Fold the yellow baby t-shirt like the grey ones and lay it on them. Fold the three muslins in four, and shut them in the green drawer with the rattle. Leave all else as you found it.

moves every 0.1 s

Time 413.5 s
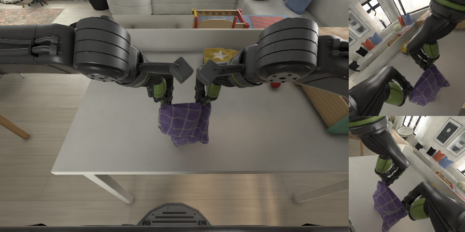C554 R521577321490599495461501592000t512545622i522553627m504557623r487550622l472551609e608552298 L497576321510599495464499407000t513454620i522451625m505446624r488453621l472451610e406535304 E500554

hold
hold
hold
R499497502501500500500 L499498502501500498500
R498494505502500499500 L499498506502499495500
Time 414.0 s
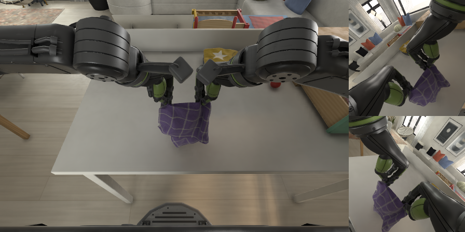C554 R521577321490599495461500592000t512545622i522553627m504557623r487550622l472551609e608552298 L497576321511599496464500407000t513454620i522451625m505446624r488453621l472451610e405536304 E500554

R497491509503499499500 L498498509504499493500
R496490512504499499500 L497497512505499491500
R496490513504500498500 L497497513505499490500
R497490513504500498500 L498497513504499490500
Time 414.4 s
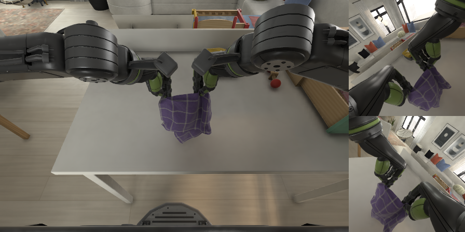C554 R520573327492600500461497592000t512545622i522553627m504557623r487550622l472551609e606550300 L496575327523597502467510406000t512454620i522452625m505445624r488453621l472451610e400541301 E500554

R496489513505499498500 L499497513504499490500i496525486m500511495
R497489514505499499500 L499497513505499490500
R497489513505499499500 L499498513505498490500t508471482
R496489513505500498500 L499498513504498490500
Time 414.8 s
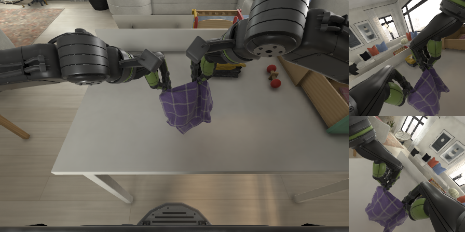C554 R519570333494600506460492591000t512545622i522553627m504557623r487550622l472551609e603548302 L497574333536593507470519407000t512454620i522452625m506446625r488453621l472451610e395546297 E500554

R496489513504500498500 L498498513504499490500e491510491
R497490513504499499500 L498498513505499490500
R497490513505499499500 L498498513505498490500
R497489513505500498500 L499497513505499490500
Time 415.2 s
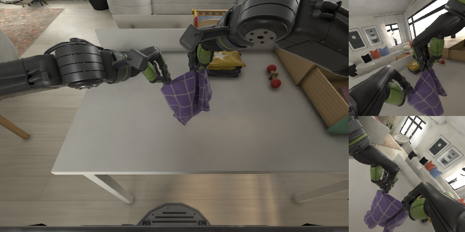C554 R517565340497599513458487590000t512545622i522553627m504557623r487550622l472551609e601546304 L496573340550585515476531408000t512454620i521453625m506445625r488453621l472451610e391551293 E500554

R497489513505500498500 L499498513505499490500
R497489513505499499500 L499498513504499490500
R497490513504499499500 L499498513504498490500
R497490513504500498500 L499498513505498490500
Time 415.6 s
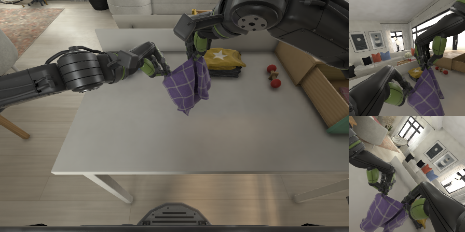C554 R516561346499598519457482589000t512545622i522553627m504557623r487550622l472551609e598544306 L496572346561577520482538409000t512454620i521453624m506445625r488453621l472451610e390558291 E500554

R498491510504500498500 L500499510504499492500
R499493507503500499500 L500499507502500494500
R500496503e500497500
Re502497499 L500499500501499499500
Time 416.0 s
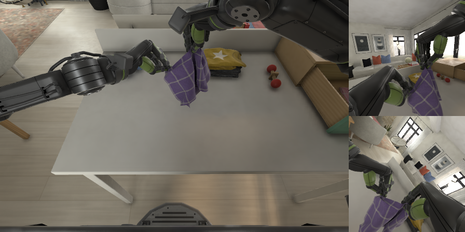C554 R515558350501597524457479588000t512545622i522553627m504557623r487550622l472551609e596542306 L496572350568569524487544411000t512454620i521453624m506445625r488453621l472451610e389562289 E500554

hold
hold
hold
L500500499
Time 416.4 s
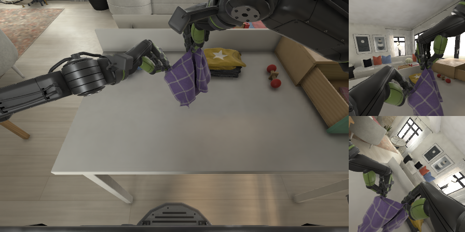C554 R515558350501597524457479588000t512545622i522553627m504557623r487550622l472551609e596542306 L496572350569568525488545411000t512454620i521453624m506445625r488453621l472451610e389562289 E500554

hold
hold
hold
hold
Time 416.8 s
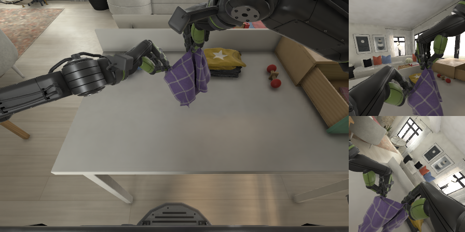C554 R515558350501597524457479588000t512545622i522553627m504557623r487550622l472551609e596542306 L496572350568568525488545411000t512454620i521453624m506445625r488453621l472451610e389562289 E500554

hold
hold
Rt508531482i497474488m501495498r500502500l500502501
Rt505509495i499495497m500505500r499512501l498510501
Rt503481502i499516500m500516502r499523501l499520501
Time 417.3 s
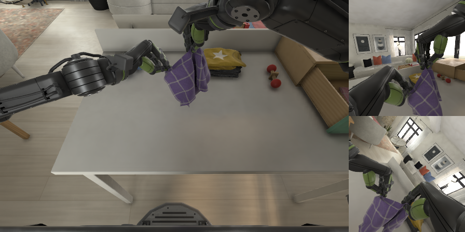C554 R515558350501597524457479588000t512546621i522555627m504560623r487557622l471558610e596542306 L496572350568568525488545411000t512454620i521453624m506445625r488453621l472451610e389562289 E500554

Rt503471503i499518499m500518502r500525500l500521500
Rt503469503i499523498m500515502r501516499l501515499
Rt500485501i500513499m500506501l501509499
Rt500496500i500506500m500502500l501505499
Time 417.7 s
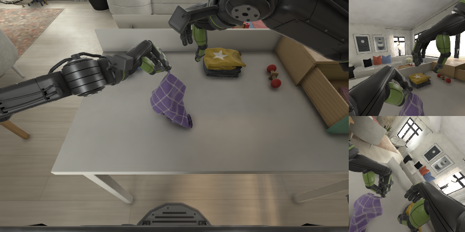C554 R515558350501597524457479588047t515516624i521577625m504577626r487578622l472578610e596542306 L496572350568568525488545411000t512454620i521454624m506445625r488453621l472451610e389562289 E500554

hold
Rt500501500i500499500
hold
hold
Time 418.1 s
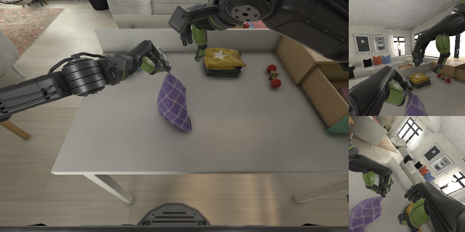C554 R515558350501597524457479588046t515517624i521577625m504577625r487578622l472579609e596542306 L496572350568568525488545411000t512454620i521454624m506445625r488453621l472451610e389562289 E500554

R501498499
hold
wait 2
R500498499
hold
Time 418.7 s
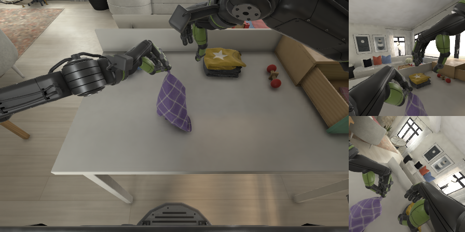C554 R515558350501597524457479588046t515517624i521577625m504577625r487578622l472579609e596541306 L496572350568568525488545411000t512454620i521454624m506445625r488453621l472451610e389562289 E500554

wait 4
R501499498
hold
hold
hold
R505496499500499502500 L498496500500501503500
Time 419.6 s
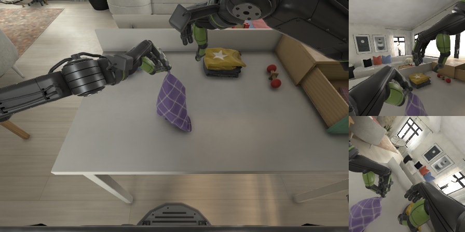C554 R515557350501597524457479588046t515517624i521577625m504577625r487578622l472579609e596541306 L496572350568569525487545411000t512454620i521454624m506445625r488453621l472451610e389562289 E500554

R511492498500498504500 L495491501501503507500
R517490497501497506500 L491485503502504511500
R521490496501497507500 L489481504502505513500e496463500
R525493496501496507500 L487477505503505513500m499512494e496465499
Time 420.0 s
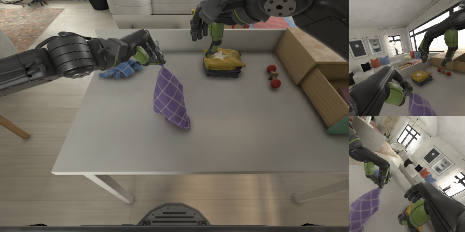C554 R522554349491597524455474585046t515517624i521577625m504577625r487578622l472579609e604544301 L491567352558579523475544414000t512454619i521454624m505445625r488453621l472451610e388552289 E500554

R526496495502494506500 L487474506505503513500e498471498
R528502494502493504500 L485472508507501511500
R530504493502492503500 L485467510509499509500t510472483
R529508492503491502500 L486466512510498509500
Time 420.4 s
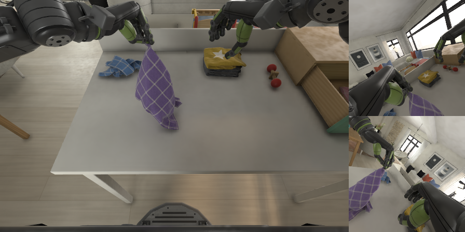C554 R534554347482595526447469579046t515517624i521577625m504577625r487578622l472579609e617548290 L484553357545584531467548419000t510453619i521454624m503445625r488453621l472451610e387540288 E500554

R527512491503491502500 L490467512510498509500
R522516492502492502500 L495467511510498507500
R517520494502492501500 L499468510510498506500
R513528494502492501500e514507473 L500469509510499505500e506485504
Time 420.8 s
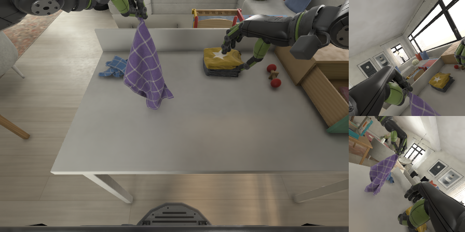C554 R542563344477593527439464570046t515517624i521577625m504577625r487578622l472579609e626553276 L482540362535582545463556426000t510452619i521454624m503445626r488453621l472451610e389534290 E500554

R510534494501493501500e512506475 L500471508509499504500
R506531495501495501500 L500476505508499503500
R503524496501496501500 L500483503506500503500
R501512498 L499489501
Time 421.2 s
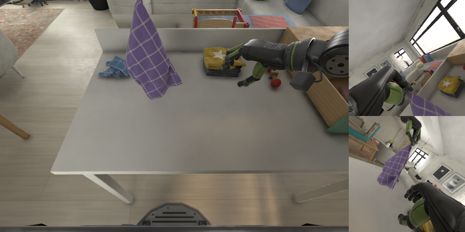C554 R545575343473593527434462565046t515517624i521577625m504577625r487578622l472579609e630556267 L482530365531579553460561432000t510452619i521454624m503444626r488453621l472451610e391530291 E500554

L499496500501500500500
hold
hold
hold
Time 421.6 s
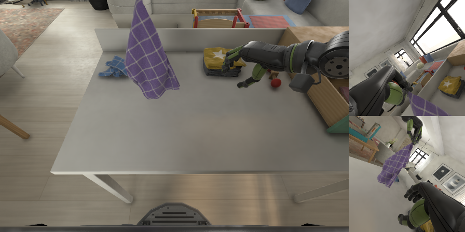C554 R545575343473593527434462565046t515517624i521577625m504577625r487578622l472579609e630556267 L482530365531579553460561432000t510451619i521454624m503444626r488453621l472451610e391530291 E500554

hold
hold
hold
hold
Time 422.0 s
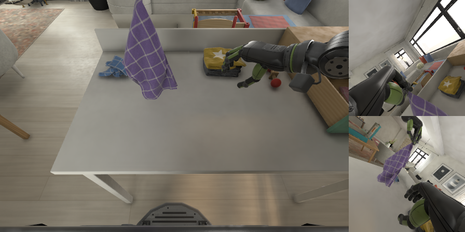C554 R545575343473593527434462565046t515517624i521577625m504577625r487578622l472579609e630556267 L482530365531579553460561432000t510451619i521454624m503444626r488453621l472451610e391530291 E500554

hold
hold
hold
hold
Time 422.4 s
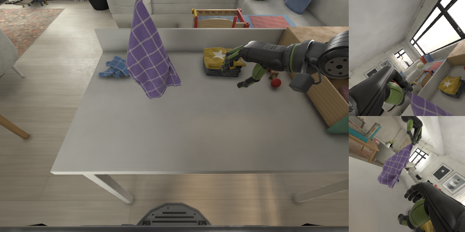C554 R545575343473593527434462565046t515517624i521577625m504577625r487578622l472579609e630556267 L482530365531579553460561432000t510451619i521454624m503444626r488453621l472451610e391530291 E500554

hold
hold
R499499499
hold
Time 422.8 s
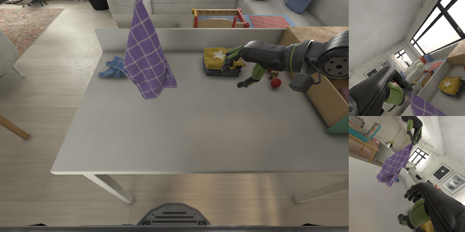C554 R545575343473593527434462565046t515517624i521577625m504577625r487578622l472579609e630556267 L482530365531579553460561432000t510451619i521454624m503444626r488453621l472451610e391530291 E500554

R499499499
R499499499
hold
hold
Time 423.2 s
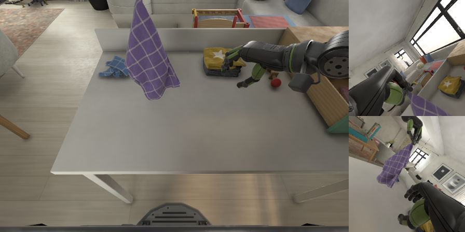C554 R545575343473593526434462565046t515517624i521577625m504577625r487578622l472579609e630556267 L482530365531579553460561432000t510451619i521454624m503444626r488453621l472451610e391530291 E500554

hold
hold
hold
hold
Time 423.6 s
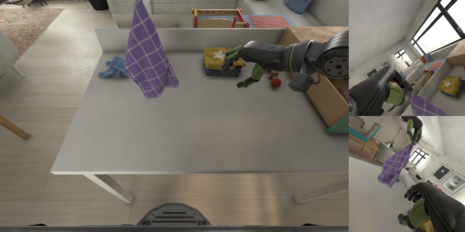C554 R545575343473593526434462565046t515517624i521577625m504577625r487578622l472579609e630556267 L482530365531579553460561432000t510451619i521454624m503444626r488453621l472451610e391530291 E500554

hold
hold
hold
hold
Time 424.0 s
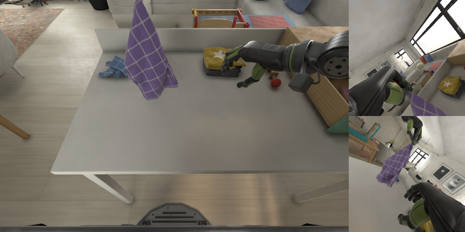C554 R545575343473593526434462565046t515517624i521577625m504577625r487578622l472579609e630556267 L482530365531579553460561432000t510451619i521454624m503444626r488453621l472451610e391530291 E500554

hold
hold
hold
hold
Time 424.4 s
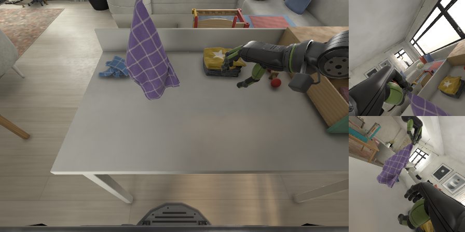C554 R545575343473593526434462565046t515517624i521577625m504577625r487578622l472579609e630556267 L482530365531579553460561432000t510451619i521454624m503444626r488453621l472451610e391530291 E500554

hold
hold
hold
hold
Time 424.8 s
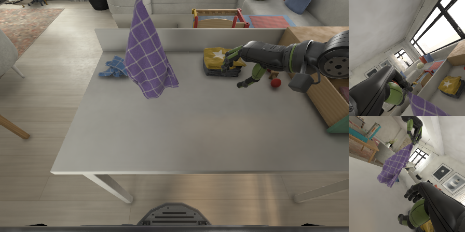C554 R545575343473593526434462565046t515517624i521577625m504577625r487578622l472579609e630556267 L482530365531579553460561432000t510451619i521454624m503444626r488453621l472451610e391530291 E500554

hold
hold
hold
hold
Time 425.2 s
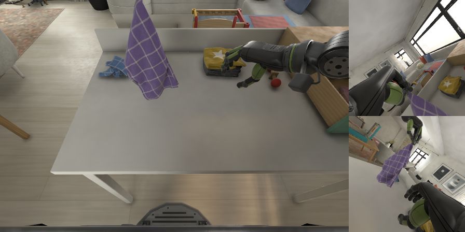C554 R545575343473593526434462565046t515517624i521577625m504577625r487578622l472579609e630556267 L482530365531579553460561432000t510451619i521454624m503444626r488453621l472451610e391530291 E500554

hold
hold
hold
hold
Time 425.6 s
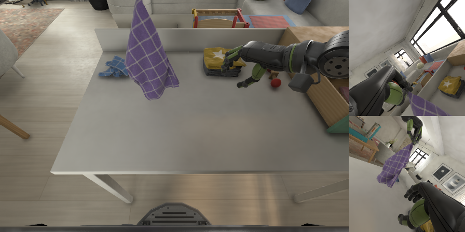C554 R545575343473593526434462565046t515517624i521577625m504577625r487578622l472579609e630556267 L482530365531579553460561432000t510451619i521454624m503444626r488453621l472451610e391530291 E500554

hold
hold
hold
hold
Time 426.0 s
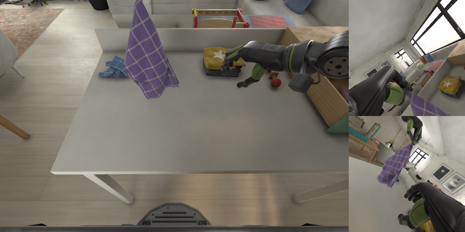C554 R545575343473593526434462565046t515517624i521577625m504577625r487578622l472579609e630556267 L482530365531579553460561432000t510451619i521454624m503444626r488453621l472451610e391530291 E500554

hold
hold
hold
hold
hold
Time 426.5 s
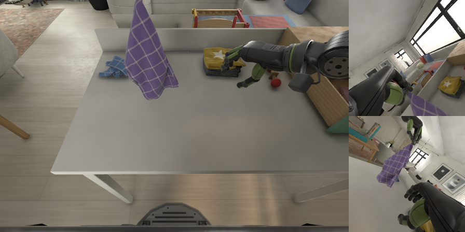C554 R545575343473593526434462565046t515517624i521577625m504577625r487578622l472579609e630556267 L482530365531579553460561432000t510451619i521454624m503444626r488453621l472451610e391530291 E500554

hold
hold
R498499496502498499500 L499499499500501500500
R495500493504497498500 L499499499500503500500
R493501489506495497500 L499499499500505500500
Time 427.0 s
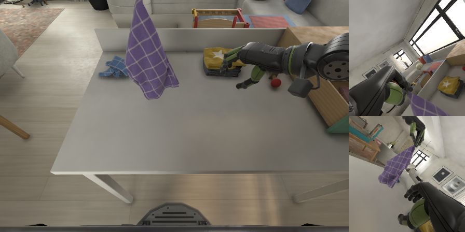C554 R544575341474592529431461562046t515517624i521577625m504577625r487578622l472579609e630556267 L482530365532579552458561433000t510451619i521454624m503444626r488453621l472451610e391530290 E500554

R491502487508493495500 L499499499500506500500
R490502486509493495500 L499499500500507500500
R490501487509493495500 L499499500500507500500
R489502488509493495500 L498499500500506500500
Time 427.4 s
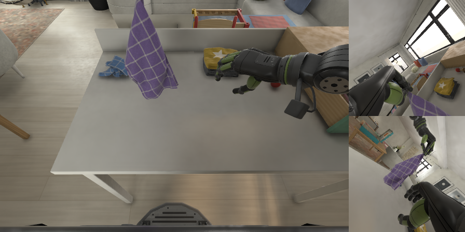C554 R540576336478589539422460549046t515517624i521577625m504577625r487578622l472579609e631556265 L482530366537579549451561437000t510451619i521455624m503444626r488453621l472451610e390531290 E500554

R489503488509492495500 L499499500500506499500
R488503488509492495500 L499499500500507499500
R488502490509493495500 L499499500500507500500e499499499
R488502491509493495500 L499499500500506500500
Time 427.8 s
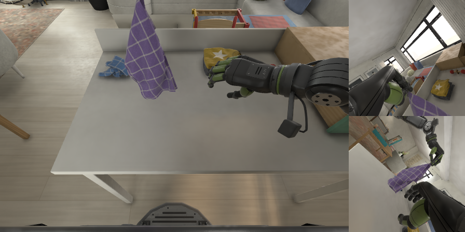C554 R535578333479585548415460534046t515517624i521577625m504577625r487578622l472579609e631558265 L482530366542579545446561442000t510451618i521455624m503444626r488453621l472451610e389532289 E500554

R488503492509493495500 L499499500500507500500
R488503493509493495500 L499500500500507500500
R487503494509492495500 L500498500501507500500
R487503495509492495500 L500498500500506500500
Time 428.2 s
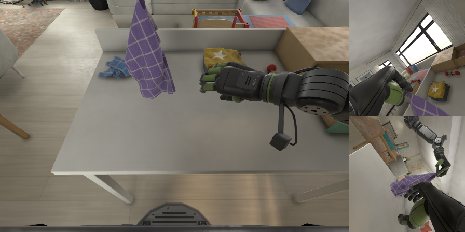C554 R530580331480580557409464518046t515517624i521577625m504577625r487578622l472579609e630560268 L482531366546579540440561449000t510451618i521455624m503444626r488453621l472451610e390533290 E500554

R487503496509493495500 L499499500500506500500
R487503497509493496500 L499499500500507500500
R486503498509493495500 L499499501500508500500
R486504498509493495500 L499499500500508499500
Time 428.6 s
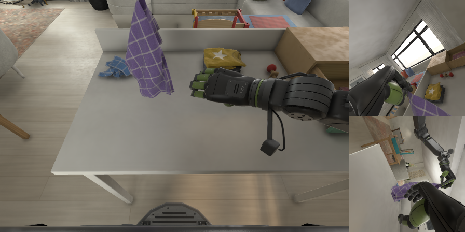C554 R524581330479573565405469504046t515517624i521577625m504577625r487578622l472579609e627562272 L482531367550579535435561455000t510451618i521455624m503444626r488453621l472451610e391536292 E500554

R486504499509493495500 L499500500500508499500
R485504499508493495500 L500499500500508500500
R484503499509493495500 L500498500500508500500
R484504499509493495500 L500499500500508500500m502515492e506502506
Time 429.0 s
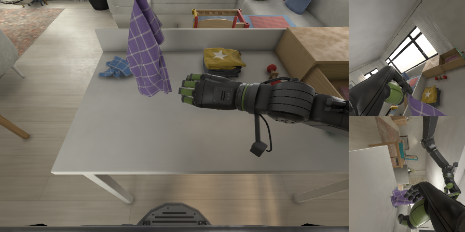C554 R518583330477566571403476491046t515517624i521577625m504577625r487578622l472579609e623566277 L482530367554579529431562462000t509448617i520462621m503442627r488453621l472451610e393540295 E500554

R484504500509493495500 L500499501500508500500i498514491
R484504501509492495500 L499499501500508500500t510479486
R484504501509492496500 L499500500500508500500t510479487
R483505502509493496500 L500499500500507500500
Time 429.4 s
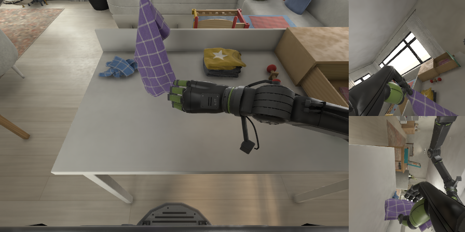C554 R510585332473557577404486476046t515517624i521577625m504577625r487578622l472579609e619568283 L482531367558579521426562472000t510447617i519464619m502441627r488453621l472451610e396542298 E500554

R482505502509493495500 L500499500500507500500
R482505503509493495500 L500498500500508500500
R482504504508493495500 L500498500500508500500
R485503503507494496500 L500499500500506500500
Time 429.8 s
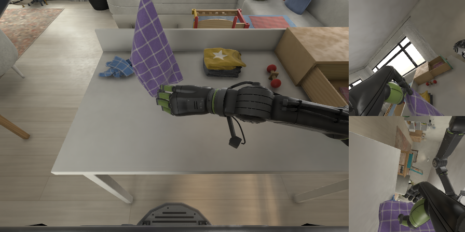C554 R502588334468549581406497465046t515517624i521577625m504577625r487578622l472579609e613570289 L482531368560579515424562481000t510447617i519464619m502441627r488453621l472451610e400543301 E500554

R490502503505496497500 L500499500500505500500
R495501501503498499500 L500499499
hold
hold
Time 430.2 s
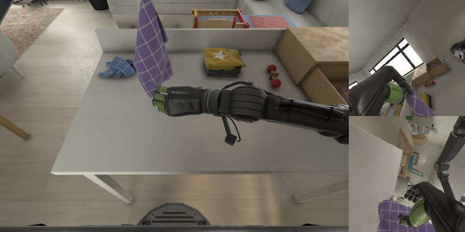C554 R500588334467547582407500463046t515517624i521577625m504577625r487578622l472579609e611571291 L482531368561579513423562483000t510447617i519464619m502441627r488453621l472451610e402543302 E500554

hold
hold
hold
hold
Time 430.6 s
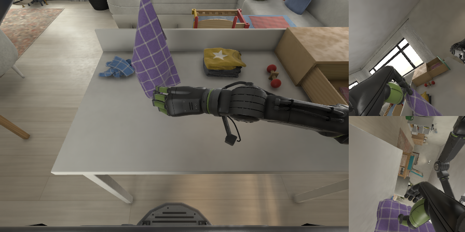C554 R500588334467547582407500463046t515517624i521577625m504577625r487578622l472579609e611571291 L482531368560579513423562483000t510447617i519464619m502441627r488453621l472451610e402543302 E500554

hold
hold
hold
hold
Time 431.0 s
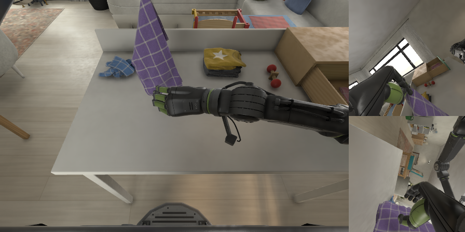C554 R500588334467547582407500463046t515517624i521577625m504577625r487578622l472579609e611571291 L482531368560579513423562483000t510447617i519464619m502441627r488453621l472451610e402543302 E500554

hold
hold
hold
hold
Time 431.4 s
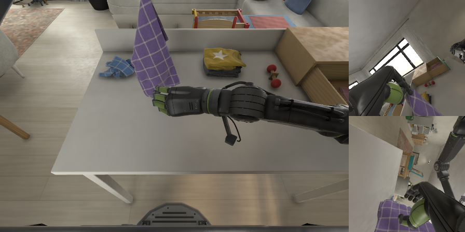C554 R500588334467547582407500463046t515517624i521577625m504577625r487578622l472579609e611571291 L482531368560579513423562483000t510447617i519464619m502441627r488453621l472451610e402543302 E500554

R501499499 L502499499
hold
hold
hold
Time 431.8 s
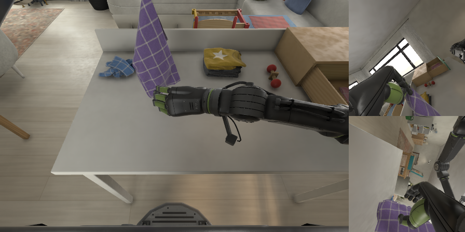C554 R500588334467547582407500463046t515517624i521577625m504577625r487578622l472579609e611571291 L482531368560579513423562483000t510447617i519464619m502441627r488453621l472451610e402543302 E500554

hold
hold
hold
hold
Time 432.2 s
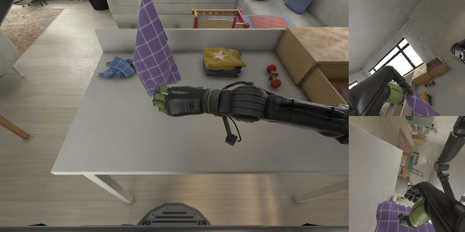C554 R500588334467547582407500463046t515517624i521577625m504577625r487578622l472579609e611571291 L482531368560579513423562483000t510447617i519464619m502441627r488453621l472451610e402543302 E500554

hold
hold
hold
hold
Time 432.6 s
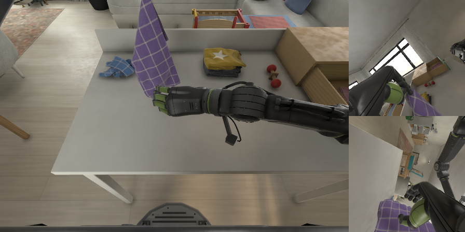C554 R500588334467547582407500463046t515517624i521577625m504577625r487578622l472579609e611571291 L482531368560579513423562483000t510447617i519464619m502441627r488453621l472451610e402543302 E500554

hold
hold
hold
hold
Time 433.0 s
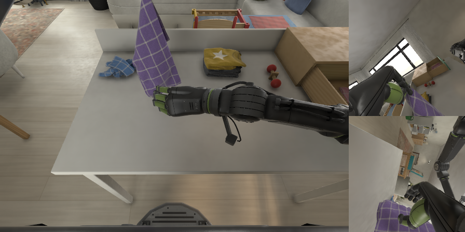C554 R500588334467547582407500463046t515517624i521577625m504577625r487578622l472579609e611571291 L482531368560579513423562483000t510447617i519464619m502441627r488453621l472451610e402543302 E500554

hold
hold
hold
hold
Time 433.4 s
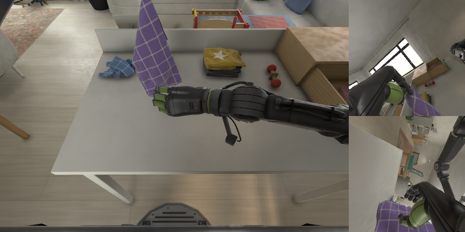C554 R500588334467547582407500463046t515517624i521577625m504577625r487578622l472579609e611571291 L482531368560579513423562483000t510447617i519464619m502441627r488453621l472451610e402543302 E500554

hold
hold
hold
hold
